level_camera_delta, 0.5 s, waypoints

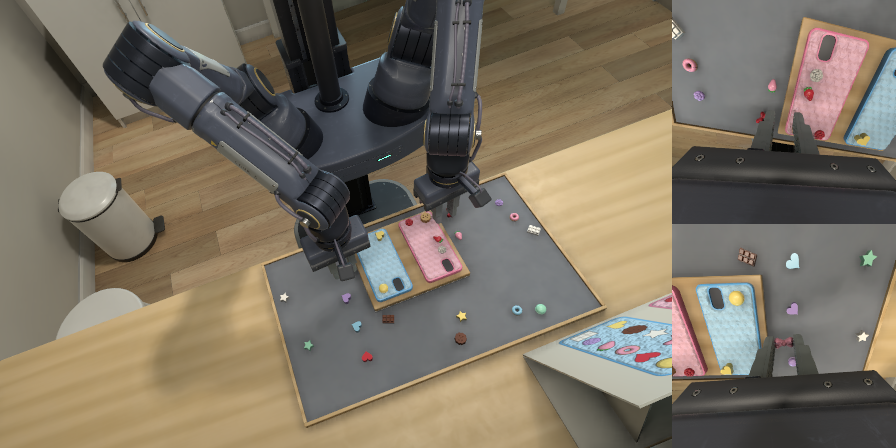R -111 764 410, 0 100 1, -93 0 -37, 23. L 93 766 518, 0 100 0, -91 0 -42, 22. Base. Camera 846, -14 82 55, 99 16 0

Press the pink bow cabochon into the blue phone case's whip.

R590504510500449500497 L519533543500553500500 B500500500
